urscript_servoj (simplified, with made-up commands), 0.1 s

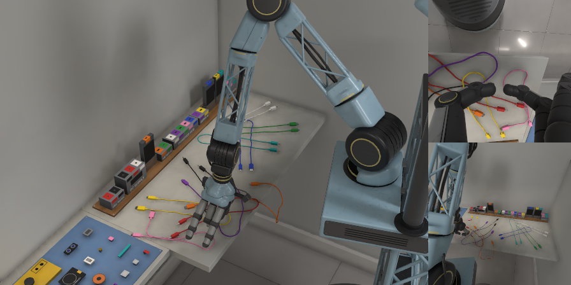R joints 22 43 34 136 -84 18 11, 510 85 879, 7 8 -99, 26 96 9, 13, tips 0 -19 158, 30 123 159, 0 17 160, -30 124 157. Torso joints 592. Base. Camera 116 1435 2290, 22 -76 -61, -96 -27 -2
servoj([0.3903, 0.7493, 0.5967, 2.3711, -1.4610, 0.3198, 0.1939])
rq_move(233)
set_thumb([0.000, -0.019, 0.158])
set_index([0.030, 0.123, 0.159])
set_middle([0.000, 0.017, 0.160])
set_ring([-0.030, 0.124, 0.157])
set_torso([0.592])
set_base([0.000, 0.000, 0.0000])

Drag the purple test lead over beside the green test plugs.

servoj([0.3587, 0.7691, 0.5655, 2.3728, -1.5437, 0.3021, 0.2812])
rq_move(232)
set_thumb([0.000, -0.020, 0.158])
set_index([0.030, 0.125, 0.156])
set_ring([-0.030, 0.124, 0.158])
set_base([0.000, 0.000, 0.0001])
